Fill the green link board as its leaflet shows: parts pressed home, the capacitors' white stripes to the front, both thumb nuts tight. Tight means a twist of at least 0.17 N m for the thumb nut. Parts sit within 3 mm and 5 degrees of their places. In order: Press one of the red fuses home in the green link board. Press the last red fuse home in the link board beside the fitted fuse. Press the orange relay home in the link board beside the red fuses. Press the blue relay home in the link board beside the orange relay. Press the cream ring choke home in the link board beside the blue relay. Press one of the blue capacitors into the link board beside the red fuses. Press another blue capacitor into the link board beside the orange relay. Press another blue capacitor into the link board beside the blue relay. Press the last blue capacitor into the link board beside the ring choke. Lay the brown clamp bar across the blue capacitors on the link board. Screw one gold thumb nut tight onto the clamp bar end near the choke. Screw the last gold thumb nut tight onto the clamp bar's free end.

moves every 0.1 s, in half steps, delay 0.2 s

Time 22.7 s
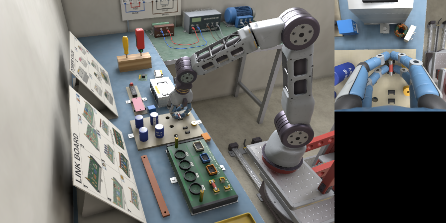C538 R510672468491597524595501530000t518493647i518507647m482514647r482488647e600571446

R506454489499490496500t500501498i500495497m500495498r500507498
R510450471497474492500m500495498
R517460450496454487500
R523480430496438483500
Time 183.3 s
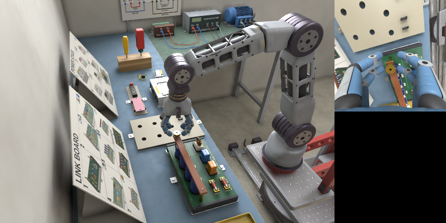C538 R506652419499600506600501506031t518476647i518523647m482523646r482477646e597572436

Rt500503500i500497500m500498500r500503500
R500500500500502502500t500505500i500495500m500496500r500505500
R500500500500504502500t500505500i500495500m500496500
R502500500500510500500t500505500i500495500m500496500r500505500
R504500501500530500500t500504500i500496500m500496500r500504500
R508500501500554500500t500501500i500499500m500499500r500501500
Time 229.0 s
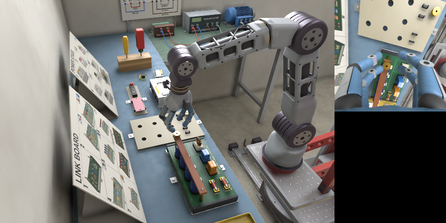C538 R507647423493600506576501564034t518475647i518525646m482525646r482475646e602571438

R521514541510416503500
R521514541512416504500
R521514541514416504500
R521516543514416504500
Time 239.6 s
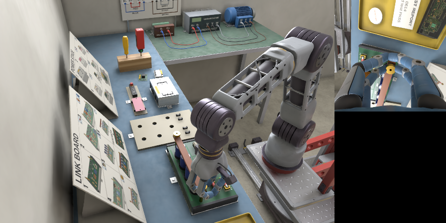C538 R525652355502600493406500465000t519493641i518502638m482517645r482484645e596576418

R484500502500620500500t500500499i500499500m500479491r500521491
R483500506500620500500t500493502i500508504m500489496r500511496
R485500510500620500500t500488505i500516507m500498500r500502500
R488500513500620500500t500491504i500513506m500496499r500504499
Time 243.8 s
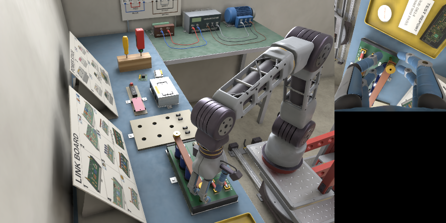C538 R527652356505600495436499423031t519476646i518524647m482524646r482477647e596576418

R502500516502380500500
R498500518502382500500
R496500516500382500500
R490502515500380498500
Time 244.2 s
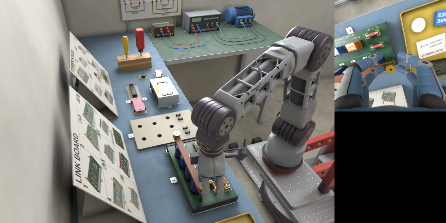C538 R528652360506600501514500401031t519476646i518524647m482524646r482477647e596576418

R488500513500380500500
R487500510500380500500
R485498508500380500500
R483502504500380500500
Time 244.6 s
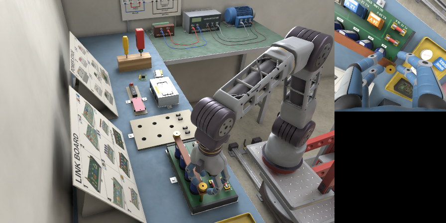C538 R526652363503600505583500444031t519476646i518524647m482524646r482477647e596576418

R482500500500384500500
R486500498500400500500
R490500497500422500500
R494500497500454502500
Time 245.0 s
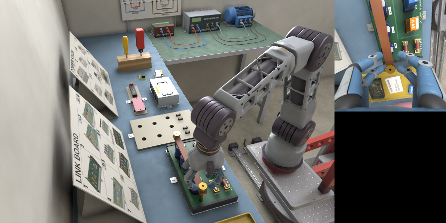C538 R523652363498600506598501522031t519476646i518524647m482524646r482477647e596576418

hold
hold
hold
Rt500503500i500497500m500497500r500503500
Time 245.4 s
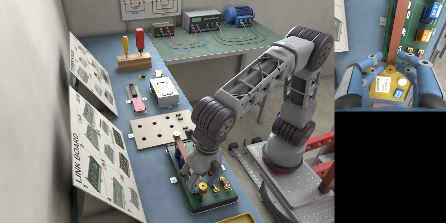C538 R521652363495600505588502548031t519476646i518524647m482524646r482477647e596575418

R500500500500502498500t500504500i500495500m500496500r500505500
R502500500500504498500t500504500i500495500m500496500r500505500
R502500500500510500500t500504500i500495500m500496500r500505500
R504500501500530500500t500504500i500495500m500496500r500501500
R508502503500554500500t499500500i500498499m500499500r500503499
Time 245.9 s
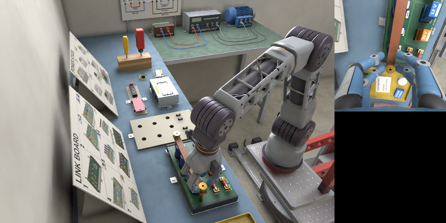C538 R522652363496600505589501546023t519481646i518519647m482520646r482480647e596576418

R512502504500582498500t500507497i500488495m500487495r500515494
R516500502500604500500t500518491i500473486m500472486r500530485
R516500498500616500500t500528484i500462475m500459474r500543472
R517498494500620500500t500522486i500470478m500457471r500544470
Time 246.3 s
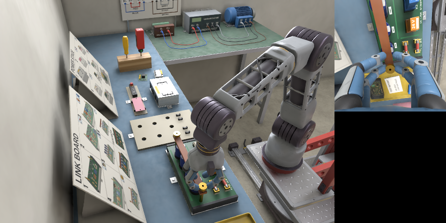C538 R524653363500600506600500494000t518491643i518505641m482517646r482483646e596576418

R515498492500620498500t500516491i500479486m500464478r500538477
R513498490500620500500t500509495i500488493m500472486r500530485
R510498487500618500500t500502499i500497499m500481492r500521491
R508498485500620500500t500495502i500506503m500490497r500512496
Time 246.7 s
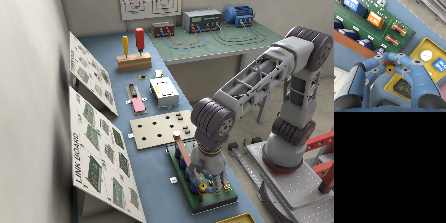C538 R527653362505600504571500429000t518492642i518502640m482516645r482483646e596576418

R504498482500620500500t500490503i500514505m500499500r500504499
R502498482500620500500i500512504m500498499
R496500483500618500500t500506497i500493496m500481492r500519492
R494500485500618500500t500522489i500471483m500465481r500536480
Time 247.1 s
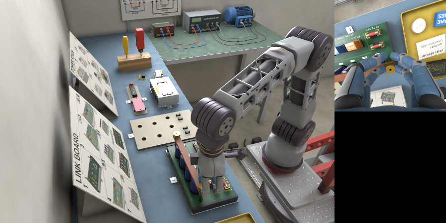C538 R528652359506600499495500400010t518485645i518511644m482518646r482482646e596576418

R490500487500620500500t500528483i500463473m500456470r500545469
R487500488500620500500t500518489i500476483m500459473r500542472
R485500490500620500500t500511494i500485491m500466481r500534481
R483498494500620502500t500504498i500493497m500474488r500526488
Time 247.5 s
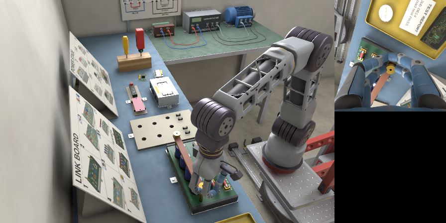C538 R526652355504600494417500444000t518492641i518502639m482517645r482485646e596576417

R482498498500620502500t500498500i500502501m500484493r500517493
R484500502500620500500t500491503i500511505m500494498r500507498
R483500506500618500500t500489504i500515506m500498500r500503499
R485500508500618500500t500498501i500504502m500489496r500511496
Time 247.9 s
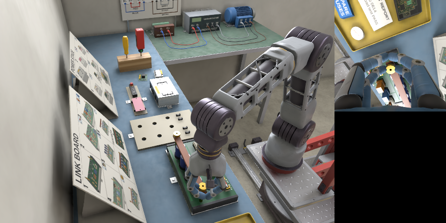C538 R523652355498600493403500524001t518488642i518505641m482518646r482484646e596576418

R486500512500620500500t500516493i500480489m500470486r500529485
R490500515500620500500t500529484i500463474m500456472r500543471
R494500515502620500500t500524486i500468477m500456470r500544469
R496500516502620500500t500514492i500481487m500463477r500538476
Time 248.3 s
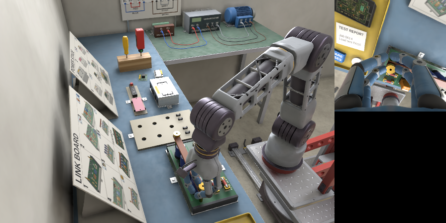C538 R520652356494600495444501583000t518492641i518503640m482517646r482484646e596576418

R500500518502620500500t500507496i500489494m500471485r500530484
R504498517500616500500t500501499i500498499m500479491r500522490
R506498513500598500500t500494502i500507504m500489496r500512496
R507500509500574500500t500488504i500515506m500498499r500503499
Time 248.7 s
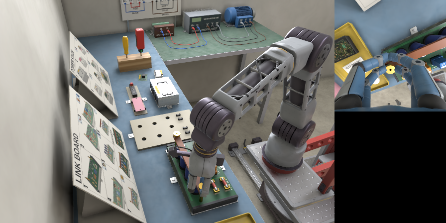C538 R519652360493600501523500597000t518492641i518502639m482516646r482484646e596576417

R505500505500542500500
R502500502500518500500t500507497i500492496m500480491r500521491
Rt500524488i500469481m500463479r500538478
Rt500529483i500462473m500456470r500545469
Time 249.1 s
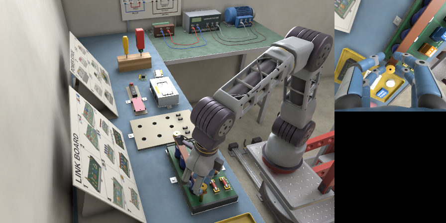C538 R520652362494600503563501577014t518483644i518513644m482517646r482483646e596576418

Rt500519489i500474482
Rt500512493i500483490m500464479r500537478
Rt500509495i500487493m500467482r500534481
R500500500500498500500t500500499i500498499m500478490r500523489
R500500500500496500500t500487504i500516506m500496499r500504498
R500500500500496500500t500481505i500526508m500506501r500493501
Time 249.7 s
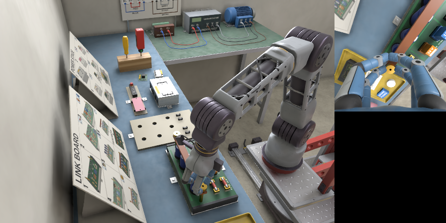C538 R520653362494600503563501578000t518491641i518502639m482517645r482484646e596576418

R500500498500488500500t500484505i500523507m500507501r500493501
R497498496500466500500t500493502i500512503m500507501r500493501
R495498491500440500500t500499501m500504501r500497501
R495498489500412500500t500501500i500499500m500501500r500499500
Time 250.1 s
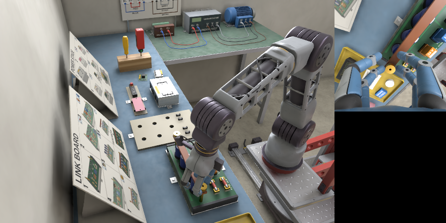C538 R520652361494600503554501584037t518473646i518526647m482523646r482477647e596576418

R498498486500392500500t500502500
R500496484500382500500m500499500
R502498482500380500500
R506500483500382500500i500499500
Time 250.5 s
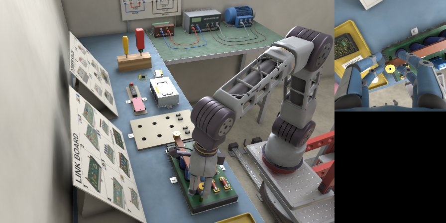C538 R519652359493600499488500599035t518475646i518525647m482524646r482476647e596576418

R510500485500382500500t500501500
R511500489500380500500
R513500492498380500500i500499500
R515500494498380500500
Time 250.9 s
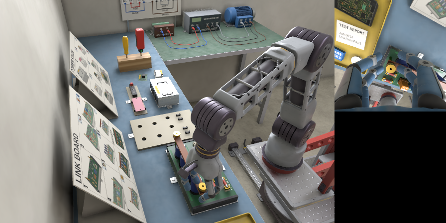C538 R521652356495600495425500566033t518476646i518525647m482523647r482476647e596576418

R518500498500380500500
R518500502500380500500
R518500504500382500500
R515500508500382500500
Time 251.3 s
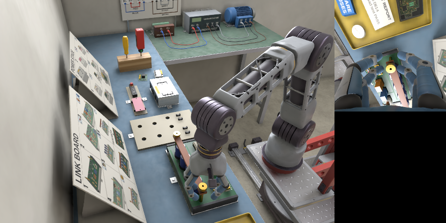C538 R524652355500600493401499488032t518476646i518524647m482523647r482476647e596576418

R513500510500380500500
R510500513500380500500
R508500515500380500500
R504500517500382500500
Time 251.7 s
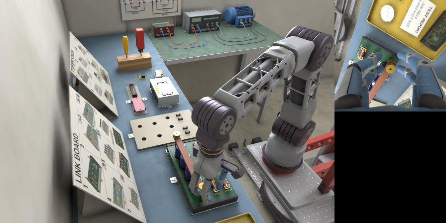C538 R527652356505600495442499419032t518476646i518524647m482523647r482476647e596575418

R500500518500382500500
R496500518502380500500
R494500517502380500500
R490502513500380500500
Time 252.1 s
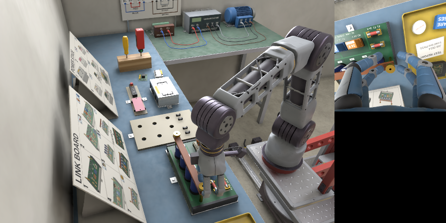C538 R528652360506600500520499402032t518476646i518524647m482523647r482476647e596575418

R488500513500380500500
R487500508500380500500
R485500506500382500500
R484502502500382500500
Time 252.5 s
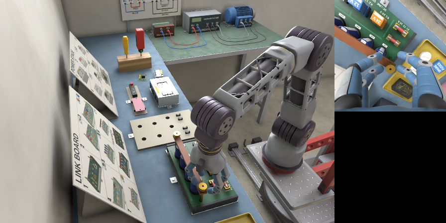C538 R526652363503600505586500450032t518476646i518524647m482523647r482476647e596576418

R482504500500388500500
R486504496500404500500
R490502497500430500500
R496500497500464500500
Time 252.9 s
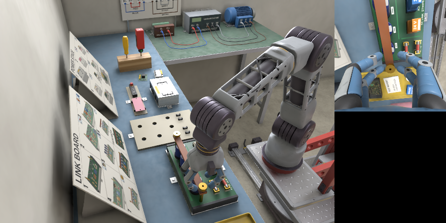C538 R522652363498600506594500533032t518476646i518524647m482523647r482476647e596576418

R498500500500488500500
R500500500
hold
Ri500499500m500499500r500501500
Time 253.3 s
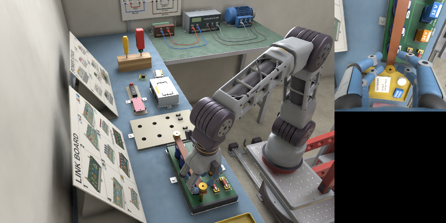C538 R522652363497600505588500548032t518476646i518524647m482523647r482476647e596576418

Rt500503501i500495500m500496500r500504500
R500500500500502502500t500504501i500494500m500495500r500505500
R500500500500504502500t500505500i500494500m500495500r500505500
R502500500500506502500t500506500i500495500m500495500r500505500
R504500501500522500500t500506498i500492497m500492497r500508497
R506500503500546500500t500515493i500478489m500476489r500523489
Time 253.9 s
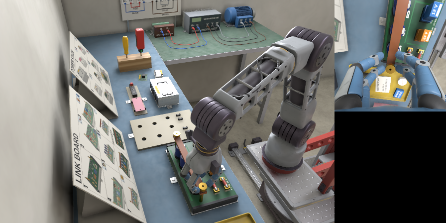C538 R522652363496600505588501547021t518481647i518518647m482519647r482480647e596576418

R510500503500576500500t500524487i500465479m500463478r500538478
R514498502500600500500t500522487i500470480m500461476r500539476
R516498498500614500500t500514493i500482489m500466481r500534481
R517498496500618500500t500506496i500491495m500475488r500525488
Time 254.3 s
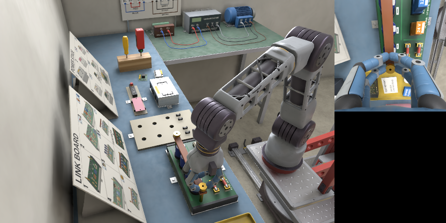C538 R523653363498600506598501519000t518492642i518503640m482516646r482483645e596576418

R517498494500620500500t500499499i500501500m500484493r500516493
R515498490500620500500t500493502i500510504m500494498r500506498
R512498487500620500500t500491503i500514505m500498499r500502499
R508498485500618498500t500494503i500509504m500496499r500505499
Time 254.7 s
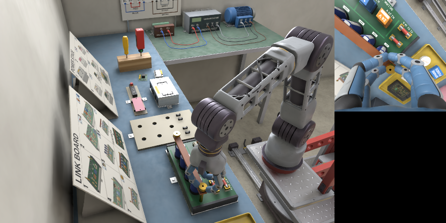C538 R526653363503600505582501442000t518491642i518503640m482516646r482483646e596576418

R504500482500618498500t501511495i500485492m500476489r500524489
R500500482500620500500t501526486i500466478m500461476r500540476
R498500484500620500500t500527484i500465474m500456470r500544470
R494498485500620500500t500516490i500478485m500461475r500540475
